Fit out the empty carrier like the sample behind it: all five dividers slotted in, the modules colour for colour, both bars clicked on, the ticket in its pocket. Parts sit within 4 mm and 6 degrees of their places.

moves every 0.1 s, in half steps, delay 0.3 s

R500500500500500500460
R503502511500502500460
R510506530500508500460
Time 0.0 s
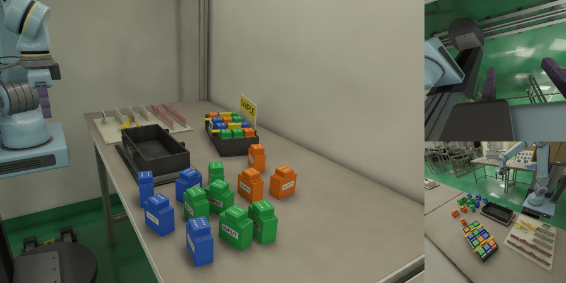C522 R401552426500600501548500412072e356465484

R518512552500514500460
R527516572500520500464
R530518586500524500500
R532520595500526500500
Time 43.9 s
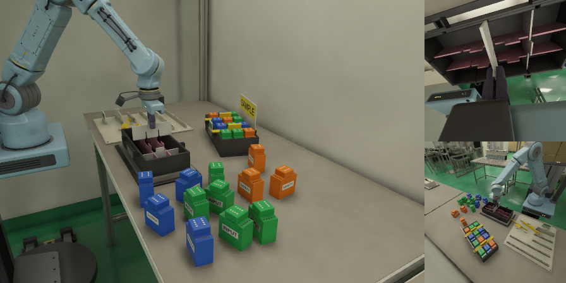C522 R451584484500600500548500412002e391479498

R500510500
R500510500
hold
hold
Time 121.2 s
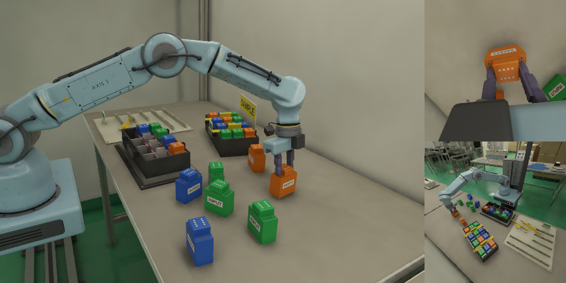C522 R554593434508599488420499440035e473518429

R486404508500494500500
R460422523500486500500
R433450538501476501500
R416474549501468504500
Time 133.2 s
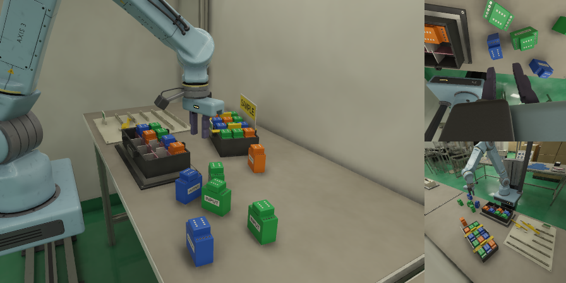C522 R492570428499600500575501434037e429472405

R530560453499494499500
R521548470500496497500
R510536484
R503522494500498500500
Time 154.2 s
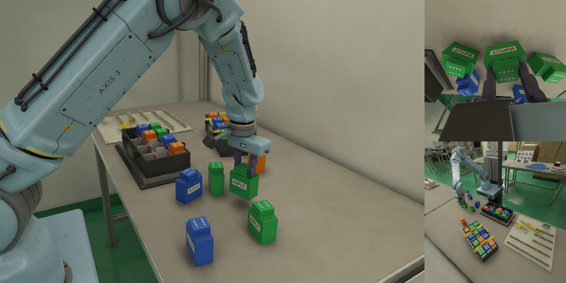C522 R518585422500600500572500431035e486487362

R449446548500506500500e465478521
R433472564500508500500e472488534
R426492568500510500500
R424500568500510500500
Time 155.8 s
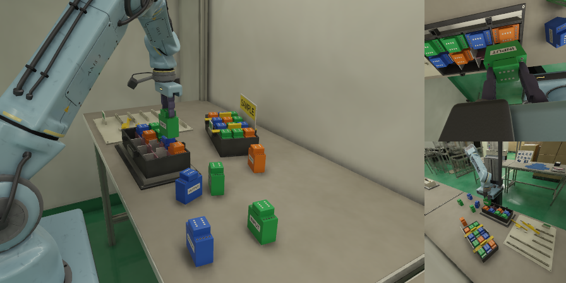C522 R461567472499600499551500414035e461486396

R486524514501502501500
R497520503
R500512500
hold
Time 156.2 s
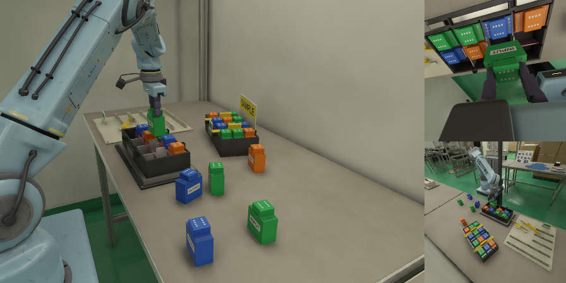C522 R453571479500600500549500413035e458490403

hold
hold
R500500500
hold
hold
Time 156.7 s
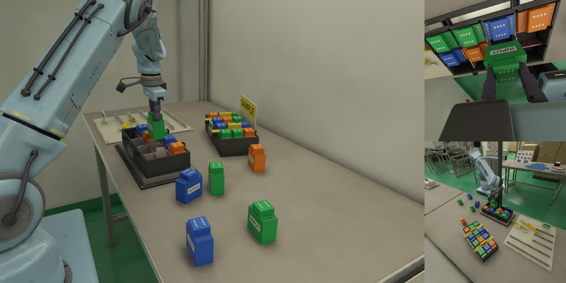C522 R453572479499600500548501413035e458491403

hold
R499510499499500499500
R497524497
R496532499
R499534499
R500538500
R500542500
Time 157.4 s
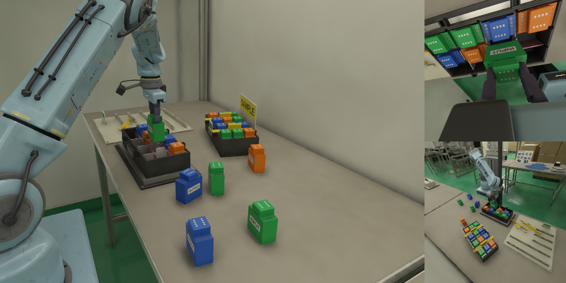C522 R453576479500600500549500413035e458492405

R500546500e514522514
R500550500
R500546500
R497532500
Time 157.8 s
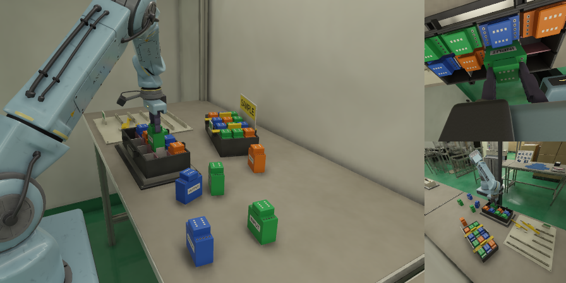C522 R453585479500600500549500413035e460496408

R500518500
R503508500
hold
hold
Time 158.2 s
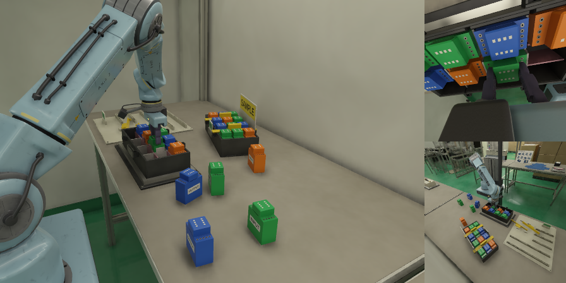C522 R453594479500600500548500413035e462499410

R500502500500500500510
R500502500500500500507
hold
hold
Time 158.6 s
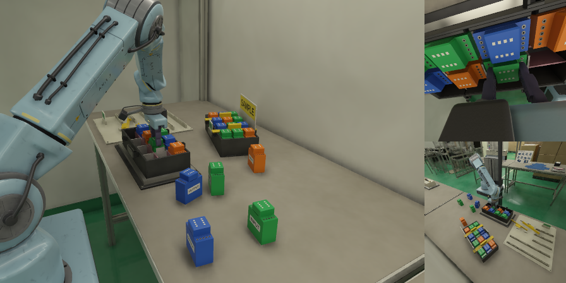C522 R453594479500600500548500413036e462500410

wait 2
R500484500
R500468500
R503452497
R510446487500500500506
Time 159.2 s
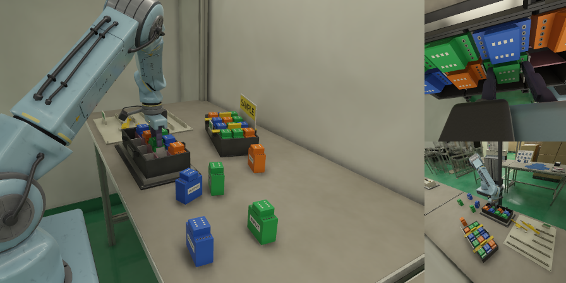C522 R453594479500600499548500413042e461499410

R527462468
R544484448
R558498434500502500500
R565498424e533474439
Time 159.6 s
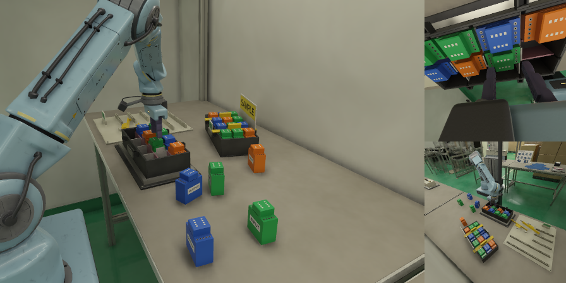C522 R455584477500600500548500413047e461493404

R568498421500502500500
R571500418
R569500420500502500500
R569500420499504499500
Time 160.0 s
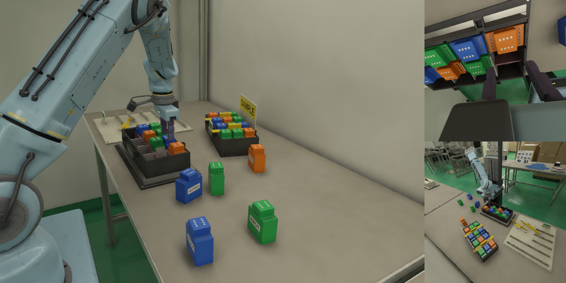C522 R468583462500600500547500412048e468487391

R569500420
R569500420499502501500e523488441
R571500418499502501500e524490439
R569500420500502500500e520492443
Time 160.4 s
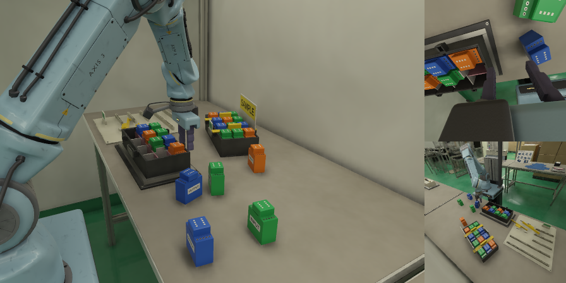C522 R483583445500600500546500411048e472482378

R567500422499504499500e516492448
R569500420
R569500420500502500500
R568500418500502500500
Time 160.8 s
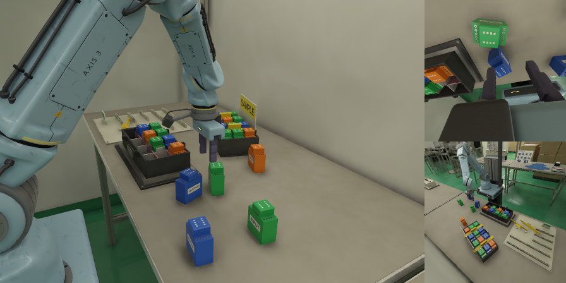C522 R499583427500600500544500410048e476480366

R567500420
R565500424500502500500
R561502431500504500500
R550508445e520512466
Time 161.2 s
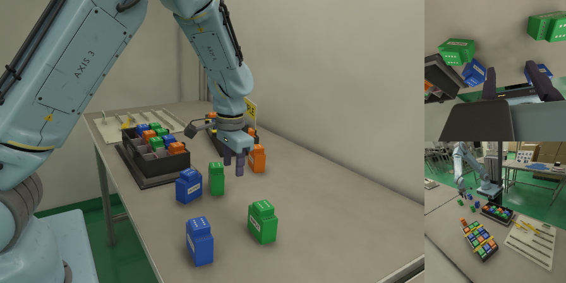C522 R514583409500600500543500410048e480480355

R528520466
R514528483
R504522496
R500510500
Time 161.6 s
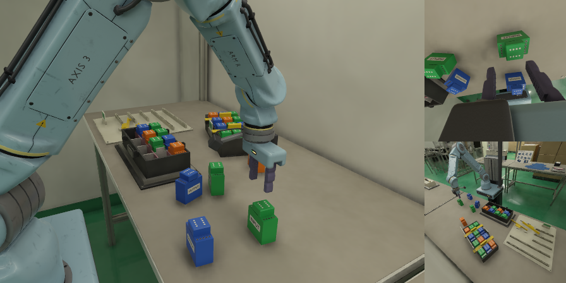C522 R527584395500600500541500409048e484483347

hold
R500502500
hold
hold
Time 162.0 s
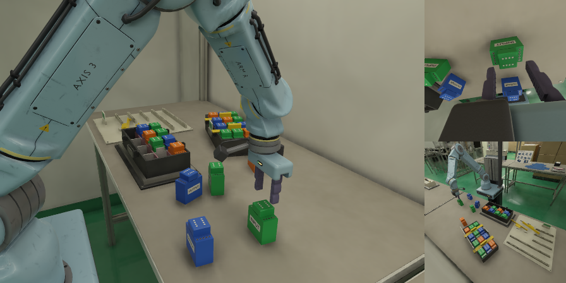C522 R527588394500600500541500409048e486484348

hold
R500518497500506500500
R499536493500510500500
R500542492
R501536493500502500500
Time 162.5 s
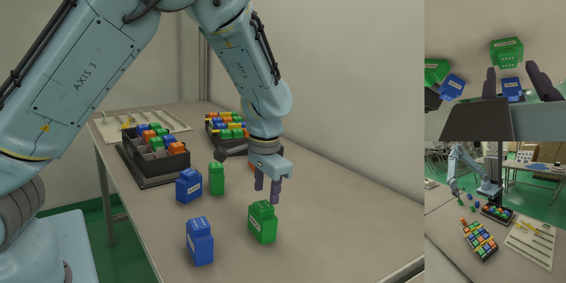C522 R527589394500600500539500408048e486484348

R501522496
R501508499
hold
R500500500500500500479
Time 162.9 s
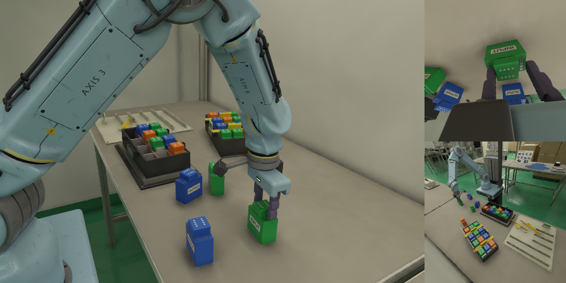C522 R528597392500600500537500407048e490488349

hold
R500500500
hold
hold
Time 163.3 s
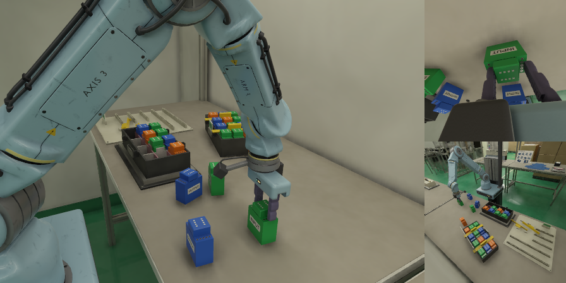C522 R528597392500600500537500407035e490488349

hold
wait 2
R500480500
R500456500
R500432500
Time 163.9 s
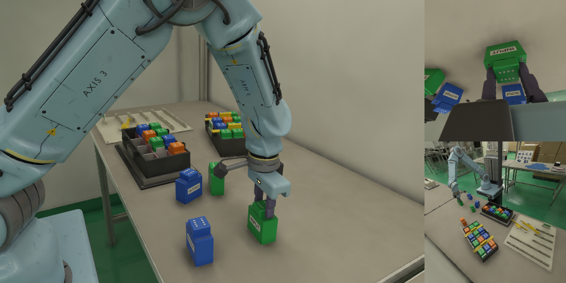C522 R528597392500600500537500407035e490488349

R499414501
R493402507e452462486
R483402517e452464491
R462430541499498501500e458474511
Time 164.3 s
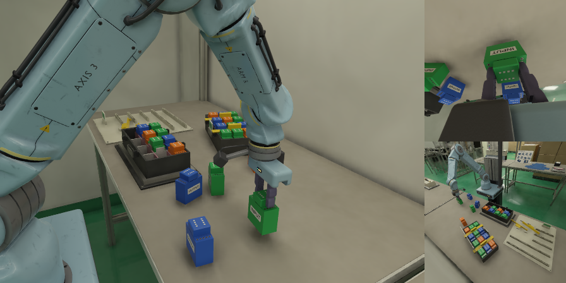C522 R528586392500600500537500407035e482481347

R443460565500496500500
R432484579500496500500
R428494580500496500500
R428500580500496500500
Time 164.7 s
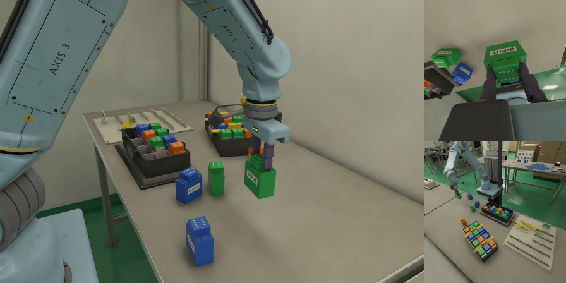C522 R521568399500600500538500407035e472475348

R426500579500494500500
R425500583
R426500582500496500500e496506544
R426500582501496501500
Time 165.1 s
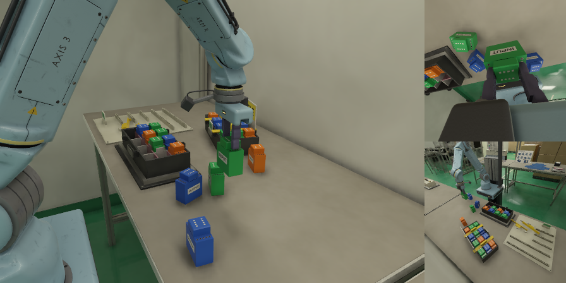C522 R505567417500600500541500409035e468474358

R429500579501496501500
R428500580500494500500
R426500582500494500500
R426500582500496500500
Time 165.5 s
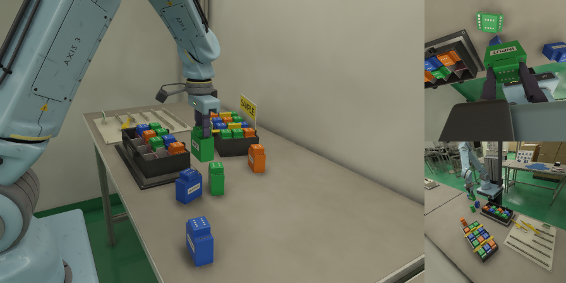C522 R489567434500600500543500410035e467475368

R429500579501496499500
R435502571e493522552
R448506558501496501500
R469520534
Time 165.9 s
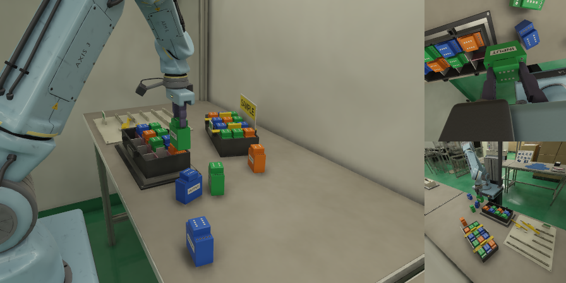C522 R472567452500600499547499412035e463479382

R483528517
R494520506
R500510500
R501504499
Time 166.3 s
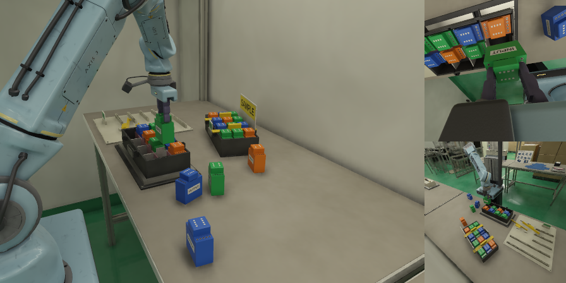C522 R462570463500600500549500413035e463484390

hold
hold
hold
hold
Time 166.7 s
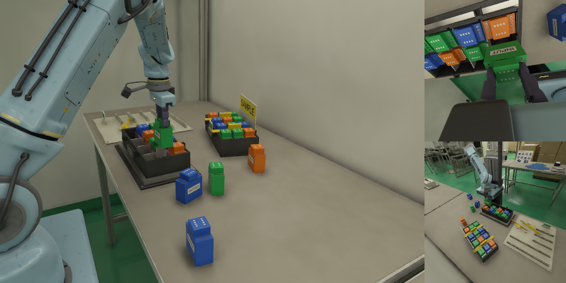C522 R462572463499600500549500413035e464484390

R500512500
R499526499499500499500
R499532499
R500532500
R500538500
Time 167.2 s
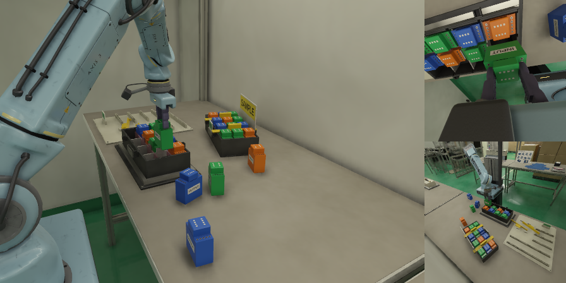C522 R462575463500600499549500413035e464485391

R500542500
R500546500
R500550500
R500542500
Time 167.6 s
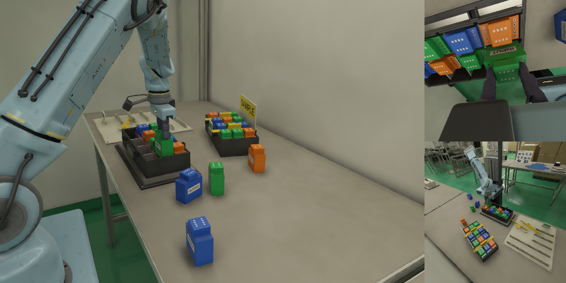C522 R462584463500600499549499413035e466488395

R499532499
R500518500
hold
R500502500
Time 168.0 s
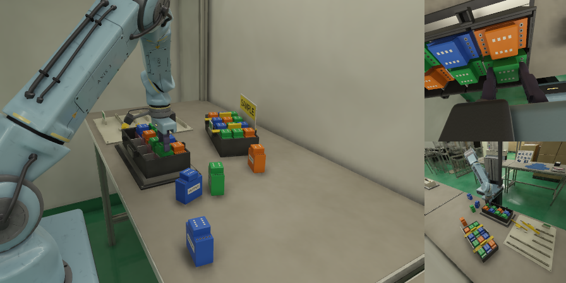C522 R462593463500600499549500413035e467492399

hold
hold
R500500500
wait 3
R500500500500500500510
R500500500500500500507
hold
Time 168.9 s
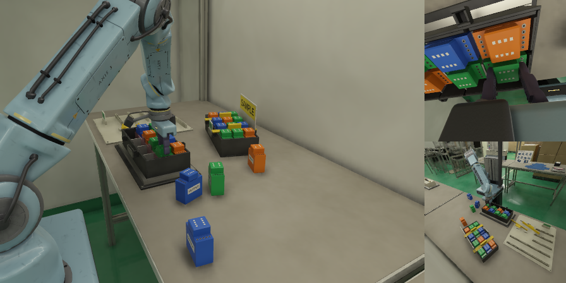C522 R462594463500600499549499413035e467493399

hold
hold
hold
R500490500
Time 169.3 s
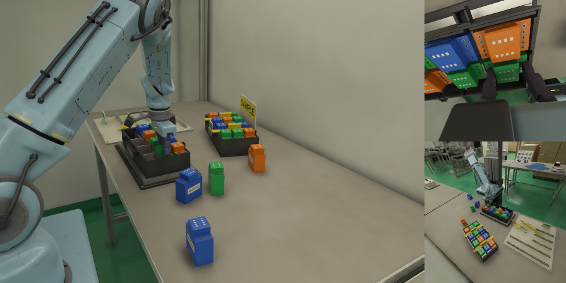C522 R462594463500600499549500413042e467493399

R500480503
R500466503
R499458501
R499460499
R499472499
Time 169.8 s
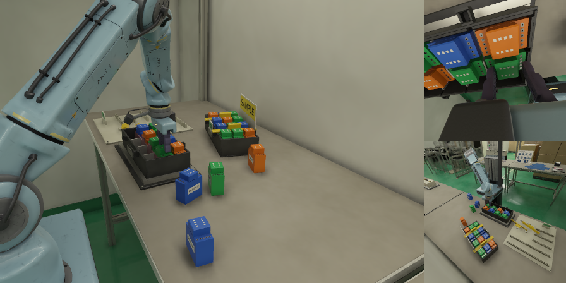C522 R462590464500600499549499413042e466491397

R500484500
R501490501
hold
R500498500
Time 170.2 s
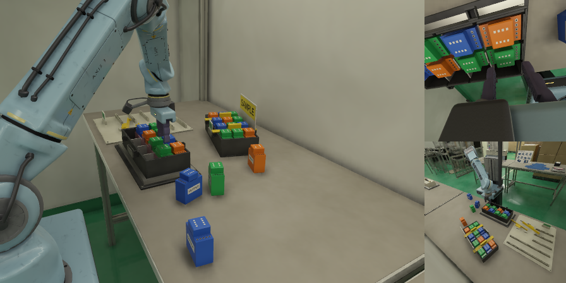C522 R462583463500600499549500413042e465488395

hold
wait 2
B500502500
B500510500
B500521500
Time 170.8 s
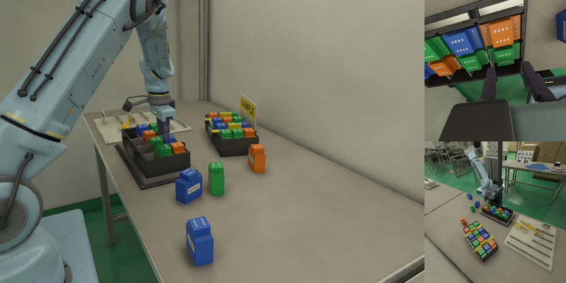C522 R462582464500600499549500413042e465487395

B500532500
B500541500
B500550500
B500555500
